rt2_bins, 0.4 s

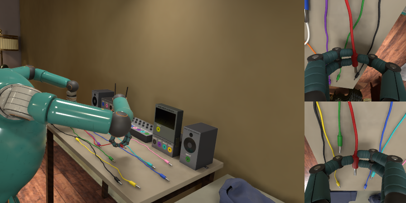R 457 -190 66, 1 -12 -99, 100 9 0, 6, tips 0 -11 128, 12 11 129, -12 12 130. L 390 313 64, -4 14 -99, -97 -24 0, 6, tips 0 11 128, 12 -12 130, -12 -12 131. Base. Camera -163 -1082 554, 66 72 -22, 75 -65 9

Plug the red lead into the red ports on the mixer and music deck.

0 128 129 180 128 128 128 255 128 128 128 128 128 128 128 128 128 129 127 179 129 128 128 255 128 128 128 128 128 128 128 128 128 128 128 128
